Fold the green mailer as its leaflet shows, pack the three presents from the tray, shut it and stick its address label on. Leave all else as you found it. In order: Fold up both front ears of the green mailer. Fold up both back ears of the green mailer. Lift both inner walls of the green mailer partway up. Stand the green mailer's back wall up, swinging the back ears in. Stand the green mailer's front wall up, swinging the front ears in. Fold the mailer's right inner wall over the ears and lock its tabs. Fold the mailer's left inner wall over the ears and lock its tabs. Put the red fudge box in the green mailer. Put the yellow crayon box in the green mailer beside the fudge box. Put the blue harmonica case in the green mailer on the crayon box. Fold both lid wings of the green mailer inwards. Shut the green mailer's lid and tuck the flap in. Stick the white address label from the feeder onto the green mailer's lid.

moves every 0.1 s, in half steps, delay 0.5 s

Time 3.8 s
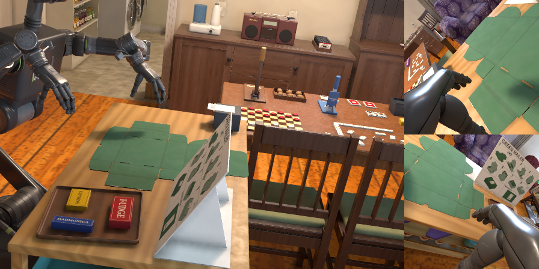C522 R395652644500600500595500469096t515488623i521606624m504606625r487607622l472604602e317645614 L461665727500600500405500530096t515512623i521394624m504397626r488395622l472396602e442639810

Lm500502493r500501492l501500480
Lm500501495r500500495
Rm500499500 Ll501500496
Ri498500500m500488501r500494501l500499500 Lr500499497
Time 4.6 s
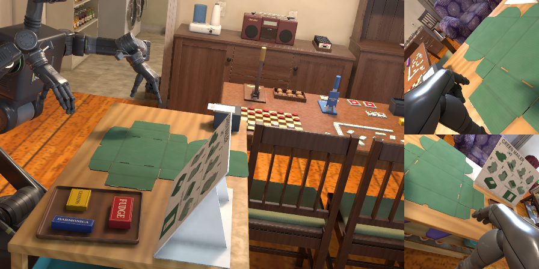C522 R395652644500600500595500469096t515488623i521606624m504606625r487607622l472604602e317645614 L461665727500600500405500530072t515512623i515394624m506457575r490460568l479461560e442639810

Rr502493473l503485462
Rm500498493r500499492l501500480
Rm500499495r500500495
Rl501500496 B499498501
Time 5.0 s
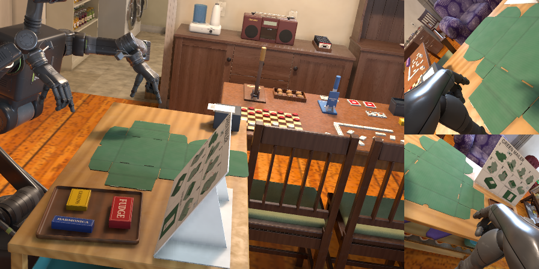C522 R395652644500600500595500469076t515488623i517605624m505553602r486555608l473568608e317645614 L461665727500600500405500530072t515512623i515394624m506457574r490460566l479461559e442639810

Rr500501497 B496490506
Rr500500498l500500499 B492479513
B488467520
B485456525
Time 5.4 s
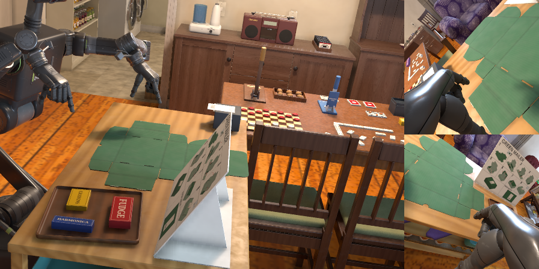C522 R395652644500600500595500469072t515488623i515605624m506543576r490540570l479539561e317645614 L461665727500600500405500530072t515512623i515394624m506457574r490460566l479461559e442639810

B482447530
B480442534
B479439536
B480440536
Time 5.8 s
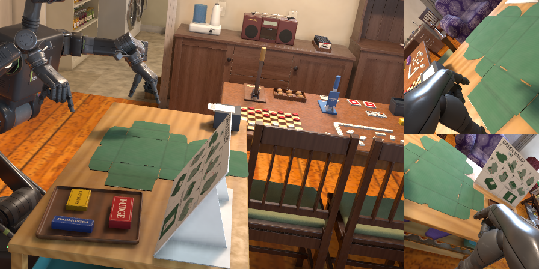C522 R394652641500600500596500473072t515488623i515605624m506543574r490540566l479539559e316644607 L458665726500600500404500527072t515512623i515394624m506457574r490460566l479461559e436638808

B481441535
B482447532
B484454527
B487463522
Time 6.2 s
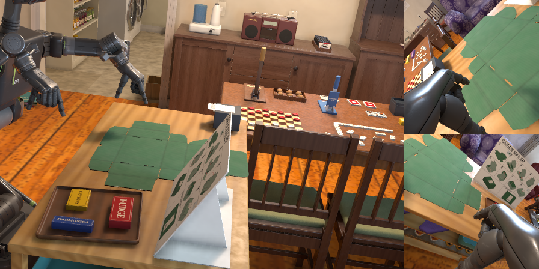C522 R390652626500600500598500482072t515488623i515605624m506543574r490540566l479539559e315645586 L445665717500600500402500518072t515512623i515394624m506457574r490460566l479461559e416638797

B491475515
B495487508
hold
hold
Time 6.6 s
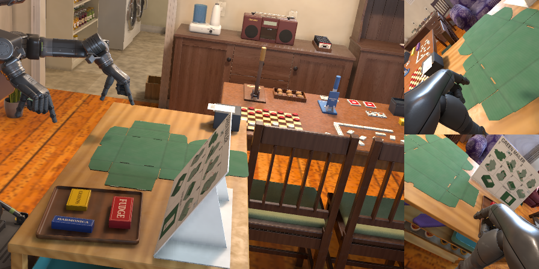C522 R387652613500600500600500491072t515488623i515605624m506543574r490540566l479539559e318645566 L434665708500600501400500509072t515512623i515394624m506457574r490460566l479461559e397639786

hold
hold
hold
hold
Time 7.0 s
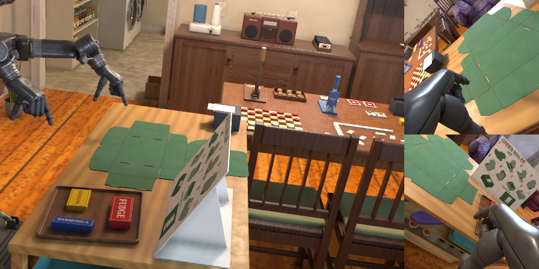C522 R387652609500600500600500494072t515488623i515605624m506543574r490540566l479539559e319645560 L430665705500600500400500506072t515512623i515394624m506457574r490460566l479461559e391639782

hold
hold
L499498502
R499498504502500500500
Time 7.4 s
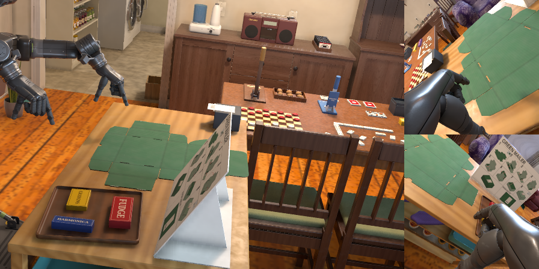C522 R387652609500600500600500494072t515488623i515605624m506543574r490540566l479539559e318645560 L431665705500600500400500506072t515512623i515394624m506457574r490460566l479461559e392639782

R501502512509500502500
R506504525519500504500
R509508539528502506500e509510502
R512510551539504507500e509512504
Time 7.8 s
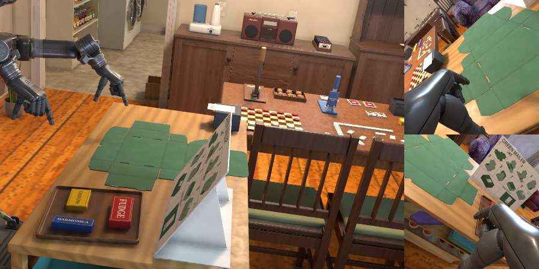C522 R387652609500600500600500494072t515488623i515605624m506543574r490540566l479539559e318645560 L431665705500600500400500506072t515512623i515394624m506457574r490460566l479461559e392639782

R514508560548506511500e511516504
R517504570560506517500e515522505
R519498578569510521500e518524508
R521490586579514528500e518530508
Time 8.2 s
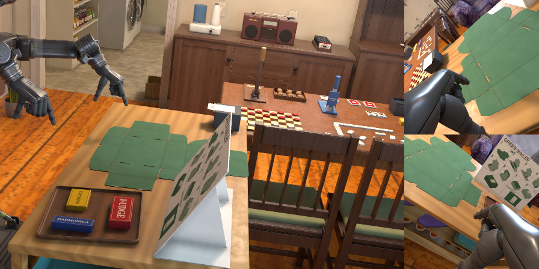C522 R388653613498600510600503494072t515488623i515605624m506543574r490540566l479539559e319646560 L431665705500600500400500506072t515512623i515394624m506457574r490460566l479461559e392639782

R524480585585518535500e519532510
R531468579593522546500e522536513
R541458568600528556500e520542516
R554450555606530565500e519546518
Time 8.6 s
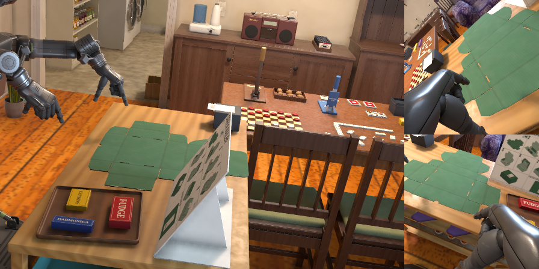C522 R392654629488585551598518493072t515488623i515605624m506543574r490540566l479539559e323651562 L431665705500600500400500506072t515512623i515394624m506457574r490460566l479461559e392639782

R567446538610530572500e519546520
R573444520609528577500e519544520
R577442504606522575500e521538520
R584446490604520574500e526534523
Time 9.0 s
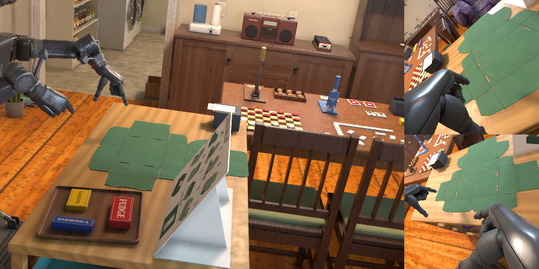C522 R398647647481531593586551501072t515488623i515605624m506543574r490540566l479539559e327658564 L431665705500600500400500506072t515512623i515394624m506457574r490460566l479461559e392638782

R595462475603520576500e526532525
R603486465600518581500e526530525
R601502457592518575500e528522522
R587500459579520563500e527510516
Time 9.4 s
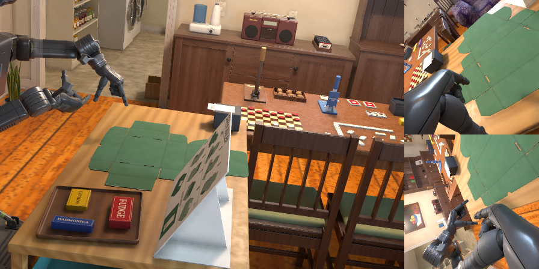C522 R414632652505451587554575539072t515488623i515605624m506543574r490540566l479539559e332667568 L431665705500600500400500506072t515512623i515394624m506457574r490460566l479461559e392639782

R569494463562522551500e525498510
R556494468550522546500e526488506
R552506475542520547500e526484504
R546526487535516553500e526482504
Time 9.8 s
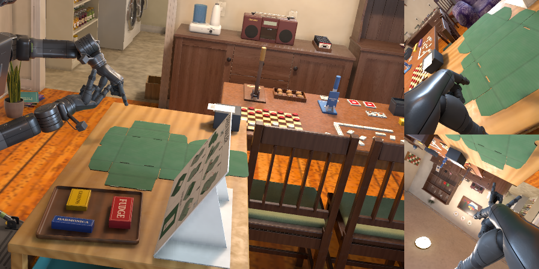C522 R434627644546422542526557578072t515488623i515606624m506543574r490540566l479539559e336671572 L431665705500600500400500506072t515512623i515394624m506457574r490460566l479461559e392638782

R538540495530512557500e526482504
R525558508523508562500e524482505
R513568520519504563500e524482505
R499572531513500563500e522480505
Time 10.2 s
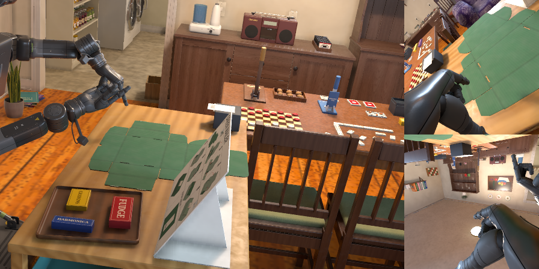C522 R452629634580440497523526594072t515488623i515606624m506543574r490540566l479539559e343671575 L431665705500600500400500506072t515512623i515394624m506457574r490460566l479461559e392638782

R485576539509494564500e522480505
R471572542505490563500e520480506
R459570543502488561500e519482504
R452560538501486557500e517482504
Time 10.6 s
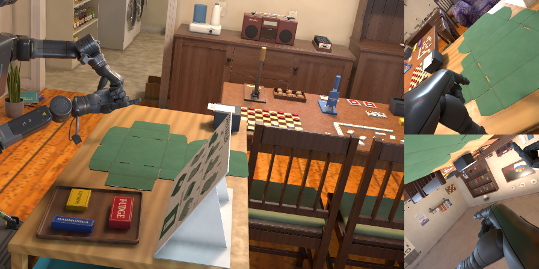C522 R459642634597480483521518596072t515488623i515606624m506543574r490540566l479539559e347668576 L431665705500600500400500506072t515512623i515394624m506457574r490460566l479461559e392638782

R455552517506492558500e515488505
R469538481512502559500e510496506
R482526449520514557500e506506507
R487516435525520552500e501512506
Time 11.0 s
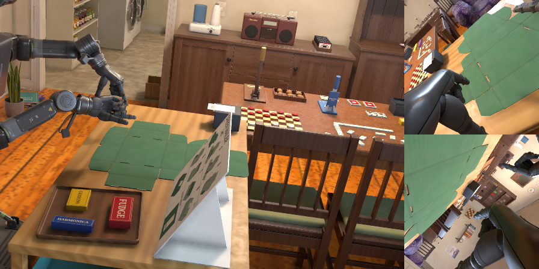C522 R454659642596524488507520598072t515488623i515606624m506543574r490540566l479539559e351664577 L431665705500600500400500506072t515512623i515394624m506457574r490460566l479461559e392638782

R486512440523520546500e501514506
R482506451522516540500e501512506
R480502460521512536500e501510506
R480500468517508529500e501508504
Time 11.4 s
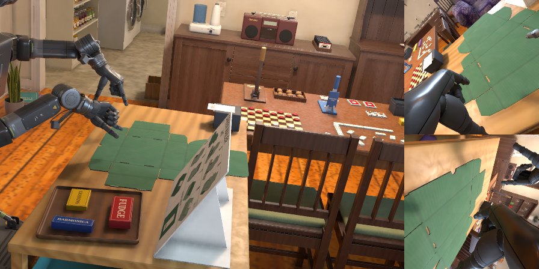C522 R446670640578562492500513599072t515488623i515606624m506543574r490540566l479539559e353663578 L431665705500600500400500506072t515512623i515394624m506457574r490460566l479461559e392638782

R482500476514506523500e501506504
R486500483510504518500e501506504
R489496490509502512500
R493496496
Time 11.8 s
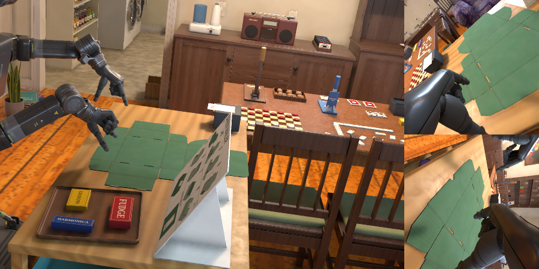C522 R442673629556583497510497599072t515488623i515606624m506543574r490540566l479539559e353665578 L431665705500600500400500506072t515512623i515394624m506457574r490460566l479461559e392638782

hold
hold
hold
hold
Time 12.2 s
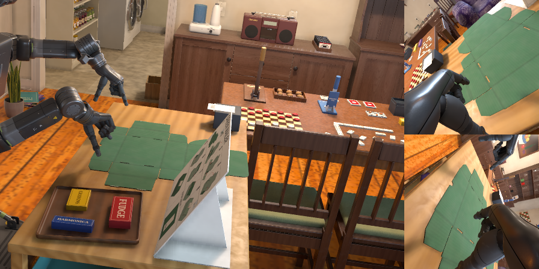C522 R439674625544590503514490599072t515488623i515606624m506543574r490540566l479539559e353666579 L431665705500600500400500506072t515512623i515394624m506457574r490460566l479461559e392638782

hold
R497496505
R497494505
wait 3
R499502502t500504501i500497501 L501506504503514495500t500496501i500503501
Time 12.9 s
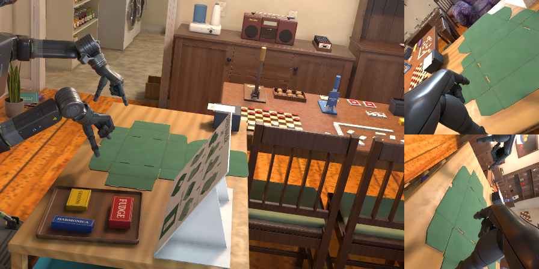C522 R438674624543590504514489598072t515488623i515606624m506543574r490540566l479539559e352666579 L431665705500600500400500506072t515512623i515394624m506457574r490460566l479461559e392638782

R499506502t500509502i500491502 L504512507504528491500t500491502i500509502
R497510503t500511501i500489501 L506518509506536490500t500489501i500511501
R497508503t500512500i500488499 L506516507506536490500t500488500i500512500
R498508500t500510496i500489493 L506516507505536488500t500490496i500511493
R498508500t500510490i500488485 L506516507505534488500t500490490i500512486
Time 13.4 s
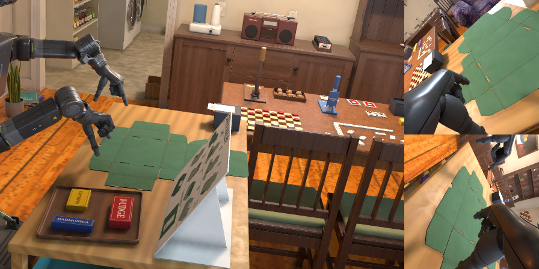C522 R438673625543590504514489598072t515488623i515605624m506543574r490540566l479539559e352666579 L431665705500600500400500507072t515512623i515395624m506457574r490460566l479461559e391639782

R498508500t500508489i500495492 L506518509505536488500t500492489i500504492
R499508502t500502495i500497492 L506518509506536490500t500498495i500503492
R499508502t500503494i500499498 L506516509506534490500t500497494i500501498
R499508502t500504498i500495497m500500499r500501499 L506516507505534488500t500495498i500506497m500500499r500500499e484506527
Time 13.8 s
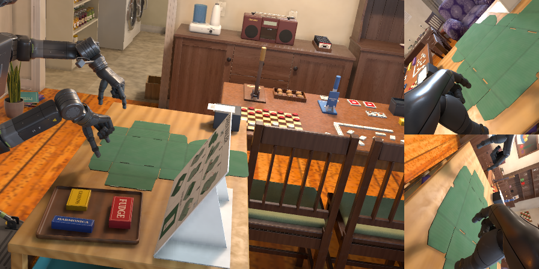C522 R438675625543590504514489599050t515502624i516591625m506543574r490540566l479539559e352667578 L433669706507600504405506531051t515498624i516409625m506457574r490460566l479461559e389642788

R498508500t500502496i500500499m500501500r500501500 L506516509505536488500t500498496i500501498m500499500r500499500
R498508500t500502500i500497499 L506514509505536488500t500497499i500502499
R498508500t500500498i500502500m500500501 L506516509506534490500t500494499i501505499m500500497r500500497l500499498
R499508502 L506518507506534490500t500501499i500499500m500500501r500501500l500500501
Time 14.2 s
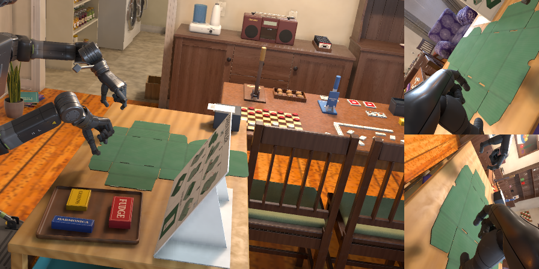C522 R438678625543590504514489598037t515510615i516581612m506543574r490540566l479539559e351668579 L435672708516599506417511554037t516490615i516418613m506457574r490460566l479461559e386645794

R499508502 L506518509506534490500m500500501r500500501l500500501
R499508502 L506516509505536488500t500504499i499496500m500500502
R498508500 L508516508505536488500
R498510500 L508518508505536488500
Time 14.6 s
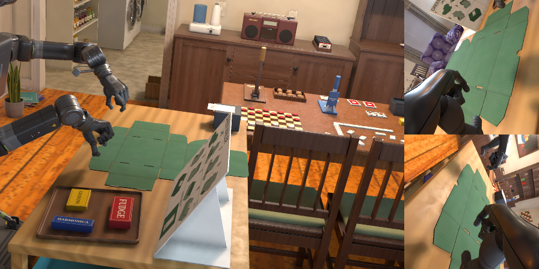C522 R438680625543590504514490599033t516514611i516579610m506544574r490541566l479539559e350669579 L437676709525597505434514574032t516485611i516421611m506456574r490459566l479461559e382646799

R498510500 L506518509506534490500
R498508500 L506516509506534490500
R499506502 L506516509505536488500
R499506502 L506516509505534488500e499502502
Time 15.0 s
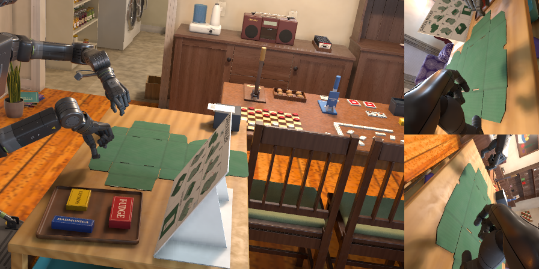C522 R438682625543590504514489598034t516514610i516581611m506543575r490541566l479539559e350670579 L438679710532595502453514587033t516486610i516420611m506456574r490460566l479461560e380648801

L503508505504522493500
R498500500 L500500502501508498500
hold
hold
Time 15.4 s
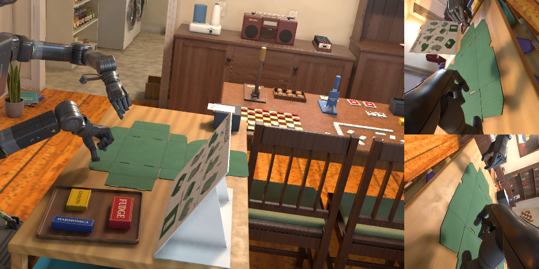C522 R438685625543590504514490598034t516514610i516581611m506543575r490541566l479539559e349671579 L441684712540592496480512597034t516487610i515420610m506456574r490460566l479461560e378650803

hold
hold
L496498501
hold
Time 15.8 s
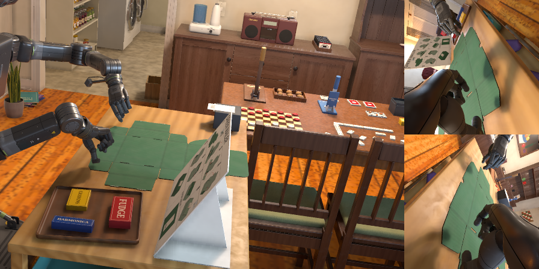C522 R438685625543590504514490599034t516514610i516581611m506543575r490541566l479539559e349672579 L442686713543590493494511599034t516487610i515420610m506456574r490460566l479461560e378649804

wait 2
R498516500500502500500 L498514500
R498534500 L500532498
R497542503 L499542496
R499536502 L499538496502500500500
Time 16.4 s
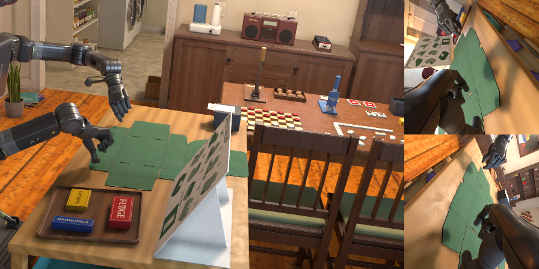C522 R438686625543590504514490598034t516514610i516581611m506543575r490541566l479539559e349672579 L441686713543590493493511599034t516487610i515420610m506456574r490460566l479461560e378649804

R498528500 L500530498
R498522500 L498520500
Rt500499500 L498512500
R500512502
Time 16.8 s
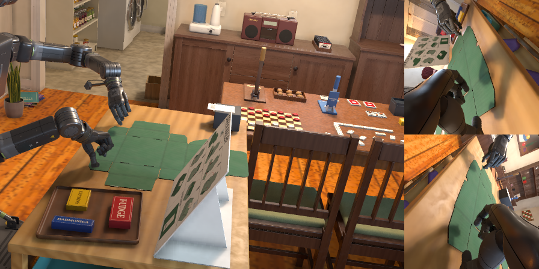C522 R438691625543590503515489598034t516514610i516581611m506543575r490541566l479539559e347674579 L442691712543590493493511599034t516487610i515420610m506456574r490460566l479461560e378652803

hold
Rt503498502
Lt503501501
R500508508t504498503 L501506494
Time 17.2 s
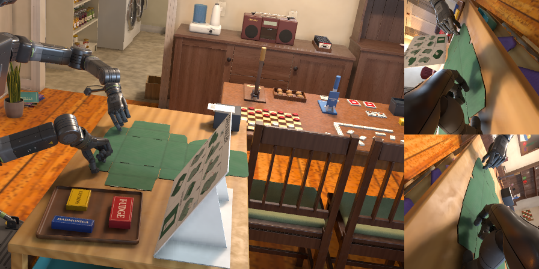C522 R438695625544590503515490598033t513515608i516581611m506543575r490541566l479539559e346675579 L441695712543590494493510599033t514486609i515420610m506456574r490460566l479461560e378654803

R501506514i499500500 L501504487t504502502
R501504520t504498503 L500502482
R501504520t505498503 L498502484
R499506515t505499502 L498504490
R498506509t505500501 L497504495t504500501
R498504507 L497500497
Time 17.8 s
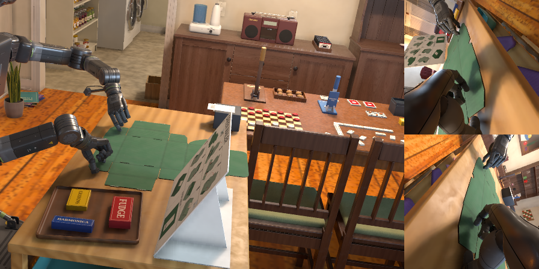C522 R438695625544590502515490598034t513513609i516581611m506543575r490541566l479539559e347675579 L441695711543590494493509599033t514486608i515420610m506456574r490460566l479461560e379654802

R499498506t505502500 L499494496
R498490507t505503500 L499486496t504499500
R496480509t504503499 L497478497t503498500
R496480507t503504499 L495476495t501497499
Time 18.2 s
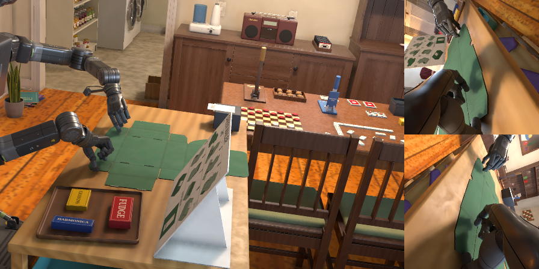C522 R438694627544590502515491598037t514511610i515581611m506543575r490541566l479539559e348675580 L442694709543590495493509599035t514488610i515420610m506456574r490460566l479461560e380654801

R494484508t501505498 L493482498
R483492516 L485492506t500495498
R474494527t500506497 L477496514498502500500t500495497
R466494531502502500500 L470496520t500495497
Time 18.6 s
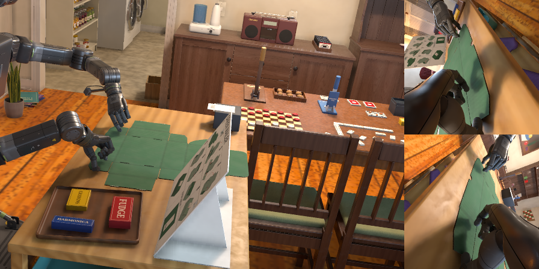C522 R439694627543590502515490598037t517510611i515581611m506543575r490541566l479539559e348675580 L442694709543590495493509599036t517489611i515420610m506456574r490460566l479461560e380653800

R465494533t500506497 L468494520t500494497
R465496535502502501500t500506497 L467496518498502500500e479492526
R465496535500502502500t500506497 L467496518t501495497
R465496535t500506496 L467496518498502500500t502495497
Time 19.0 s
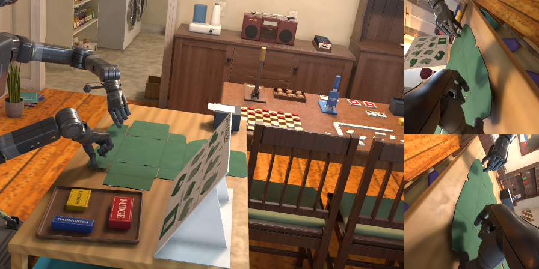C522 R437691629543590503515490598037t518511611i515581611m506543575r490541566l479539559e347675579 L441691710543590494493509599036t517489611i515420610m506456574r490460566l479461560e378652803

R467496533502502500500 L471496515498502500500t502494497
R477496526 L479496507
R488494517t501506497 L489492496
R495484515 L493482487
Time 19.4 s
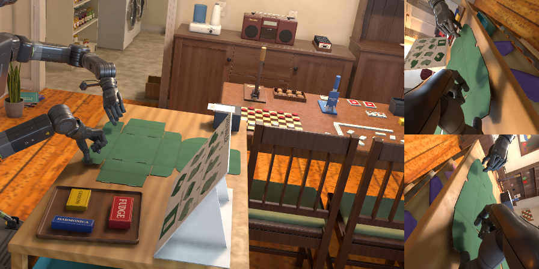C522 R430691634543590502516490598036t517512610i515581611m506543575r490541566l479539559e343675577 L435691715543590494495510599035t515488610i515420610m506456574r490460566l479461560e374651809

R496472519506500501500 L496472482494500501500
R498466525512498499500 L495466479490500500500
R498468527516498498500 L494466475484500500500t502494497
R499470529526500496500t503505498 L493466473473502500500
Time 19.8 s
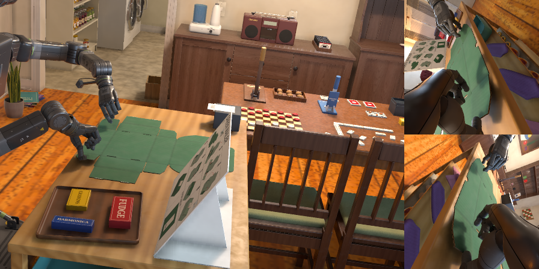C522 R426690637543590501517490598035t516513609i515581611m506543575r490541566l479539559e341675576 L431690719543590493496510599035t516488609i515420610m506456574r490460566l479461560e370651812

R500472533534500496500 L493472471465502500500
R500480535538500495500t504503500 L494480468463500499500t504496500
R501486537536502495500t505501501 L496486466465496498500t505499501
R508500541528514495500t506499502 L503498460473486500500t506501502
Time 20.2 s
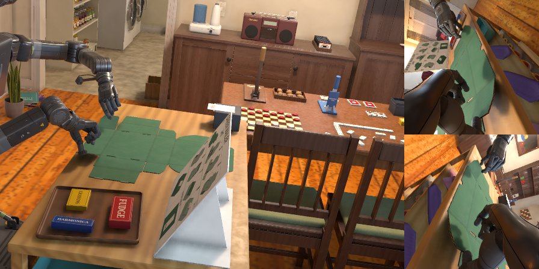C522 R425684639544590505517486598034t515514608i515581611m506543575r490541566l479539559e343675577 L431685717543590490496513599034t515487609i515420610m506456574r490460566l479461560e371649812

R516510548516526498500 L508510455484476500500
R517520547508532500500t505496503 L509518453492468500500t505503503
R520524539504536501500t505492504 L513524460496462501500t504507504
R518514531504538499500t502492503 L515518468496460501500t503509504
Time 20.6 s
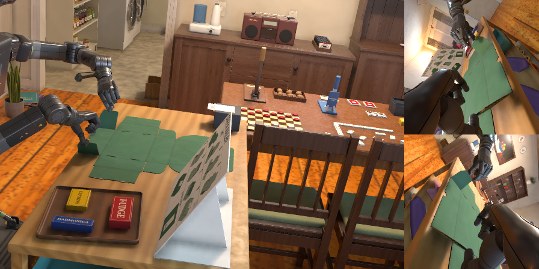C522 R426678644547586521516468593030t514518606i515581611m506543575r490541566l479539559e342677578 L430678712544586473496532595029t514482606i515420610m506456574r490460566l479461560e369652813

R508498527501540498500t500495502 L508498473498460499500t500506502
R504502526500540498500 L503500477500460498500
R506508523498538500500t499499500 L503506479502460500500t499502500e526538438
R509522520493536506500 L507520478507462504500e528528436
